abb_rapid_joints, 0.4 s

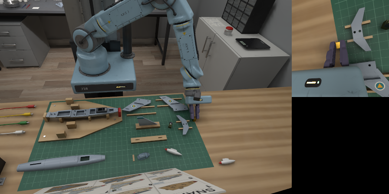R joints -62 50 0 107 -103 46 -45, 426 438 25, 70 -2 -71, -2 -100 0, 12. Torso joints 525. Base. Camera 853 137 583, -70 14 -70, 14 99 6
MoveAbsJ [-62.2,50.4,0.2,106.9,-103.2,45.6,-45.2], vmax, fine, tool0;
g_MoveTo 11.5;
Set_torso [525.2];
Set_base [0.0,0.0,0.0];

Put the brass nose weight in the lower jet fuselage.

MoveAbsJ [-62.0,48.0,0.3,108.1,-100.6,46.5,-47.3], vmax, fine, tool0;
g_MoveTo 0.3;
